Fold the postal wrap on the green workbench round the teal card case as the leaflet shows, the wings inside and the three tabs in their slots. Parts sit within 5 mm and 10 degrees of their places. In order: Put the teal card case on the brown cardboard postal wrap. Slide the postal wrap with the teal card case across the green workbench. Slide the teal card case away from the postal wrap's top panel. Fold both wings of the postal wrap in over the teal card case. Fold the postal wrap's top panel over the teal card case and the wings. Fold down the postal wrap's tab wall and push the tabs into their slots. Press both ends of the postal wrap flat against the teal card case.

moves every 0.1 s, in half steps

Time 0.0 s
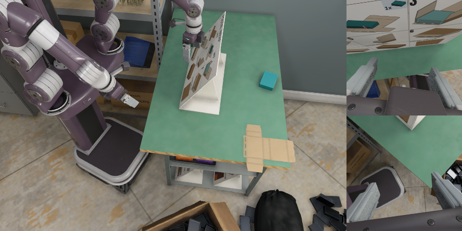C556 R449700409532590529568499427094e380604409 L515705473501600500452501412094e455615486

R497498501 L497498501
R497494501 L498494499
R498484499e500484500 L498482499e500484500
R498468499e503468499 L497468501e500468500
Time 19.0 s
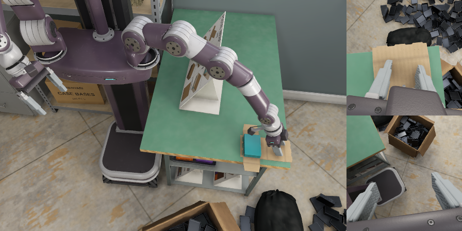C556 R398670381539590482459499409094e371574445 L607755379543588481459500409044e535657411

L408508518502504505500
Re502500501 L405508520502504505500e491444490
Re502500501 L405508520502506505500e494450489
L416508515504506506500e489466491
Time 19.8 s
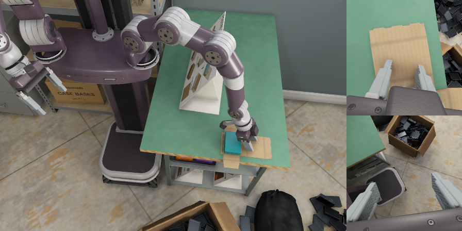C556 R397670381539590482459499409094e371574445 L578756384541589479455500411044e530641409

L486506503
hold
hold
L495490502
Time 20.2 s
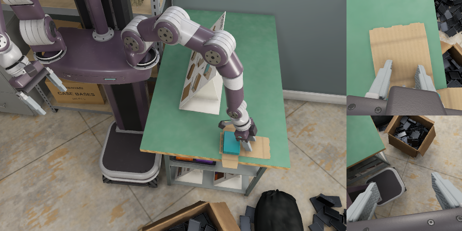C556 R397670381539590482459499409094e371574445 L577756385540589480454500411044e530640409

L505476498500498500490
L540474486498486495500
L570486477497476490500
L582496473497472490500
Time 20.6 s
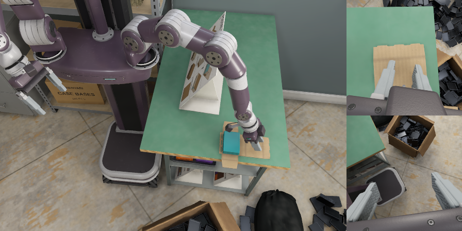C556 R397669381540590482459499409094e371574445 L588752381546587484465500406034e531640407

L582500475497474490500
L572504478497476490500
L557512482496476488500
L535516488497480490500
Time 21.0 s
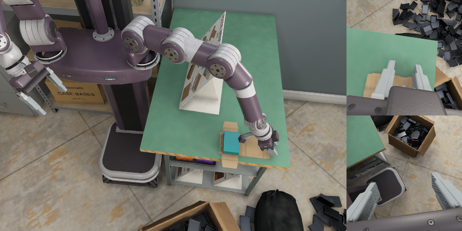C556 R398670381539590482459499409094e371574445 L602754378554584491483500401034e534649403

L515514495
L501510498
L491504501
L481502505
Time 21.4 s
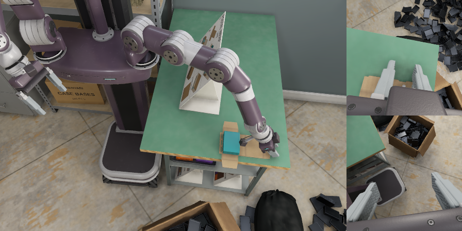C556 R397670381539590482459499409094e371574445 L602756377556583492486500401034e534652402

L469504507
L454504511500500504500
L437504517501500507500
L426504522501500507500
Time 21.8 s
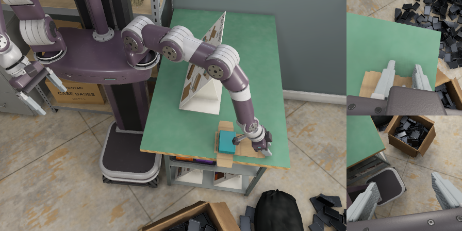C556 R397670381539590482459499409094e371574445 L593756379554584492486500401034e533648401

L424504523501500507500
L433504520501500507500
L450504516501500507500
L467502512
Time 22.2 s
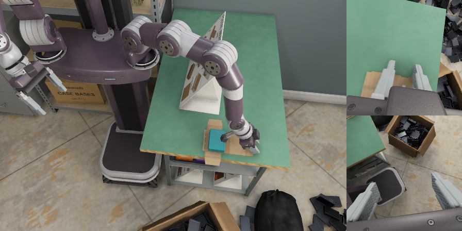C556 R397670381539590482459499409094e371574445 L583756381553585492485500401034e530643400

L482502508
hold
hold
L487502505501500503500
L478502506
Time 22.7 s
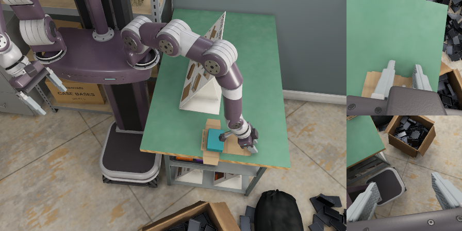C556 R397670381539590482459499409094e371574445 L581756382551585492486500401034e530642400

L466502510500500504500
L453502513
L439502518501500507500
L427502520503500508500
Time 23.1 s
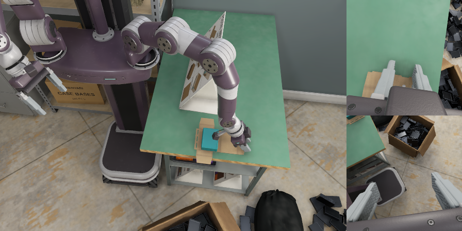C556 R398670381539590482459499409094e371574445 L572756384550586492485500401034e528639399

L424502521503500508500
L424502521501500507500
L427502520501500507500
L424502521501500507500
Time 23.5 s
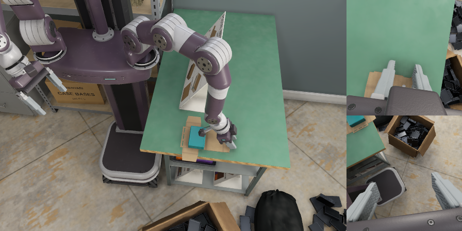C556 R397670381539590482459499409094e371574445 L557756387546589493486500401034e524636396

L424502521501502507500
Re500502500 L424502521501502507500e484496481
L430500519503500508500
L434500518501500507500
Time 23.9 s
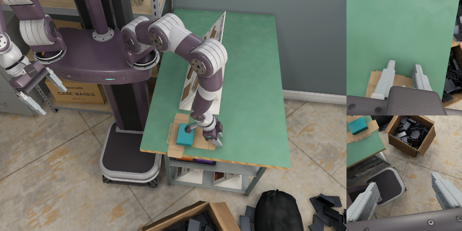C556 R398670381539590482459499409094e371574445 L542756391542591494485500401034e520635392

L444500516501500507500
L456500512
L468500509
L480498507
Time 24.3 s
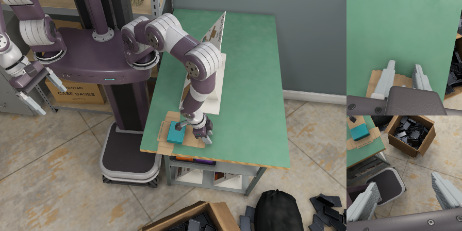C556 R397670381539590482459499409094e371574445 L532757393540592494485500401034e516635389

L492484503
L497468501
L493450495499502493500
R497502501 L479440487499506487500
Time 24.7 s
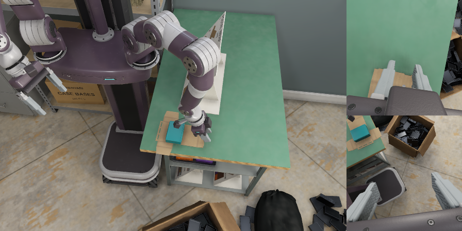C556 R398670381539590482459499409094e371574445 L531751393541591494485500401034e514630389

R498516495499496502500 L447454476501518487500
R498534484498494504500 L419478467504530491480
R501556472498490504500 L402492460505538498500
R499574465498490504500 L398498458508544507500
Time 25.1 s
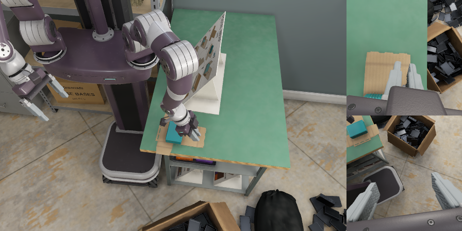C556 R398677378538591483463498407094e372575436 L516744386545589487467503406014e497626380

R501584461498490506500 L397498460506546511500
R501590460496490505500 L397498462506548511500
R502592458496488505500 L395498461504550510500
R502592458498488506500 L395498461503550510500
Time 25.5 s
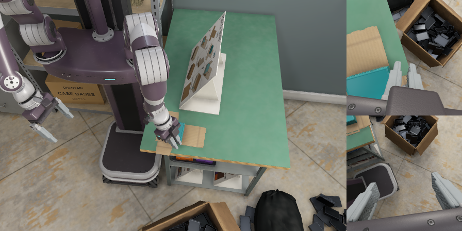C556 R399696369536592485471496404094e374584414 L494744377532592478437504423014e478624375

R502592458498490506500 L395498461501548507500
R502592458496490505500 L395498461500548506500
R500592457496490505500 L396498459498550506500
R502592458496488505500 L395498461496550505500
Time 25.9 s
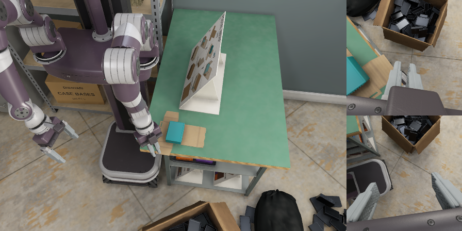C556 R399716359534593488479495402094e376600396 L473744368520593469414502449014e460622374

R503590456496488505500 L396496459494548504500
R503588456496490505500 L397496460494550504500
R503580460496490505500 L407496464492550503500
R503568467497490503500 L420496469491548501500
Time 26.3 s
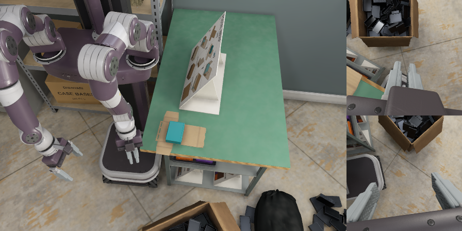C556 R400735350532594489488493401094e378617384 L452744360507592461402500482014e446622376

R502550475497490503500 L438496477489542500500
R501534483497492503500 L457496484491532501500
R501516492 L477498493493520501500
L492498499497508501500
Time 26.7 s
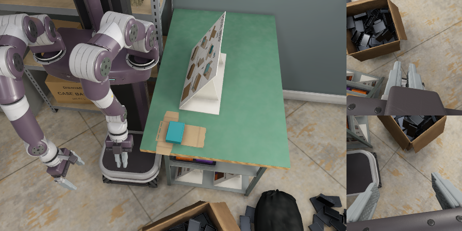C556 R401743346531595490494492401094e379626380 L442743356498589455400500506014e441623377

hold
L500498500
hold
hold
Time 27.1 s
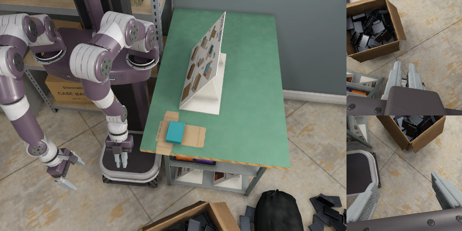C556 R401743346531595490494491401094e379626380 L442743356497589455400500506014e442623377

hold
L502500501
hold
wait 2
B500500501
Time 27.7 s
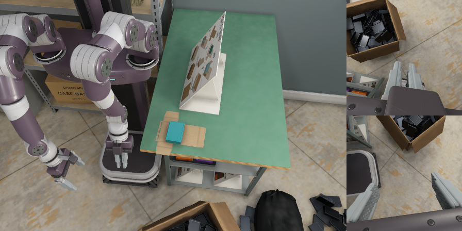C556 R401743346531595490494491401094e379625380 L442743355497589455400500506014e442623377

B500498506
B500496514
B500494522
R498498504 B501493530
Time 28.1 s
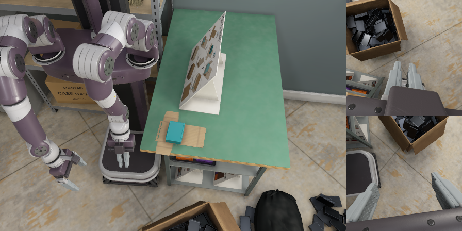C556 R404743345531595491497491400094e381625379 L445743356499589455400500503014e444623378

B501491537
B501489544
B501487550
B501485556
